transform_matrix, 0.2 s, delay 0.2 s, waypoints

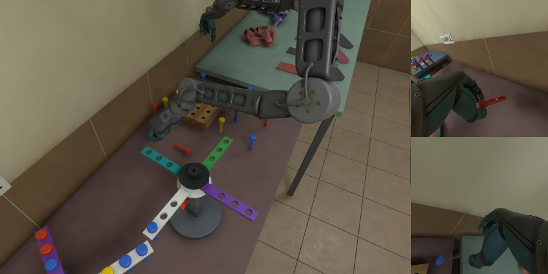R 282 -210 248, 0 0 -100, 57 -82 0, 60, tips 15 9 124, 21 84 125, 4 84 125, -12 85 122. L 422 300 126, 13 -17 -98, -81 -58 0, 20, tips 16 -30 124, 23 -64 125, 6 -65 125, -11 -43 56. Base. Camera 240 915 797, 3 -67 -74, -100 -6 2
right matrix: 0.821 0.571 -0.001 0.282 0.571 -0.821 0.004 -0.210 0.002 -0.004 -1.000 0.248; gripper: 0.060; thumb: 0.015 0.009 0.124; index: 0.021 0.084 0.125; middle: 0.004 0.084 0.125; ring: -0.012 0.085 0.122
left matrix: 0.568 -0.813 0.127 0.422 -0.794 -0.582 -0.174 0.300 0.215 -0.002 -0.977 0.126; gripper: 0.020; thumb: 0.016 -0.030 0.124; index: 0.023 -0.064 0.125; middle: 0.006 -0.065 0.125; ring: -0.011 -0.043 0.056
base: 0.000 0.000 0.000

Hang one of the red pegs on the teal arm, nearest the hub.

right matrix: 0.821 0.570 -0.001 0.282 0.570 -0.821 0.004 -0.210 0.001 -0.004 -1.000 0.248; middle: 0.004 0.085 0.124; ring: -0.013 0.085 0.122
left matrix: 0.485 -0.873 0.044 0.418 -0.869 -0.487 -0.084 0.314 0.095 0.002 -0.996 0.162; gripper: 0.006; thumb: 0.016 -0.035 0.122; index: 0.023 -0.061 0.124; middle: 0.006 -0.063 0.124; ring: -0.010 -0.043 0.056
